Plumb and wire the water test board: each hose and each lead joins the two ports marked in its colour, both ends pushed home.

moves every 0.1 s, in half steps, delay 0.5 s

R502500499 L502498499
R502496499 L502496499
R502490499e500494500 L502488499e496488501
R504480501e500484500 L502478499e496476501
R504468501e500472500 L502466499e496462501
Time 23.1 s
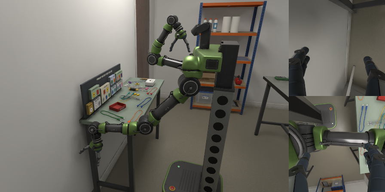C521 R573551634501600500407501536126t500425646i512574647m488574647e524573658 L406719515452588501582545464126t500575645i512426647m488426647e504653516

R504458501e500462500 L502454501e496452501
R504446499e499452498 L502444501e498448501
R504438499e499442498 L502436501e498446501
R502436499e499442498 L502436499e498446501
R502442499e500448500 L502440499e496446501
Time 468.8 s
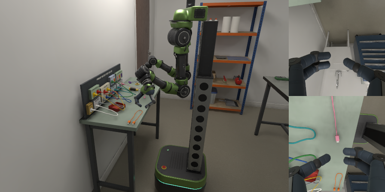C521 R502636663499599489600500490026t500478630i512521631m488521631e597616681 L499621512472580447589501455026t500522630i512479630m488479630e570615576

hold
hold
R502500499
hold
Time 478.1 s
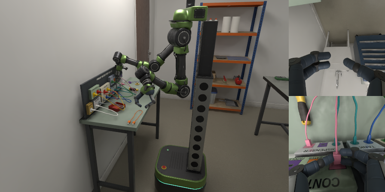C521 R440629693490600499478497403010t500487628i512514630m488513630e526593678 L498621512472580447589501455026t500522630i512479630m488479630e570615577

R498498501t500511493i500490495m500490495
R498500501t500504498i500496499m500496499
R500500500t500499500i500501500m500501500
Rt500498500i500502500m500502500
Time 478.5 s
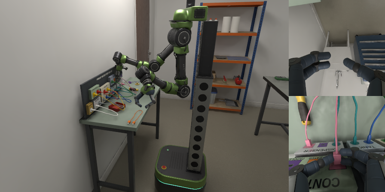C521 R440629693491600499478497403010t500487628i512514630m488513630e525593678 L499621511472580447589501455026t500522630i512479630m488479630e570615577

R501498502t500497500i500504500m500503500
R502494501t500496500i500504500m500504500
R509476503501498502500t500494500i500505500m500507500
R519458509501496504500t500496501m500507500
R543450533502494508500t500497501m500506500
R565454562505490509500m500501500
R577468598502490501500
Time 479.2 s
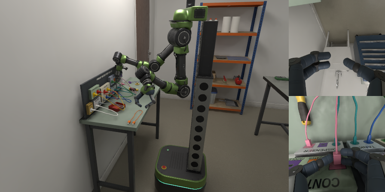C521 R440629693491600499478497403015t500483628i512517630m488515630e525593678 L499621512472580447589501455026t500522630i512479630m488479630e570615577

R575478624498490494500
R565490641497484490500
R554496651500476494500
R546498653501470498500
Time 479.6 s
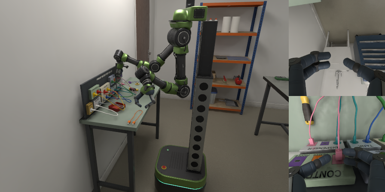C521 R444623696488599500480498402026t500479629i512521630m488523630e530597680 L499621511472580447589501455026t500522630i512479630m488479630e570615577

R542498654502468501500
R540504655502466501500
R536516654503464503500
R527544644505466503500
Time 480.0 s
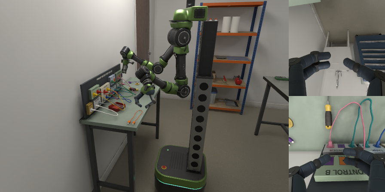C521 R455619714489599499486497401026t500478629i512521630m488522630e535600686 L499621512472580447589501455026t500522630i512479630m488479630e570615577

R514572631503466503500
R500602611503470503500
R491620595503474503500
R488630577502480501500
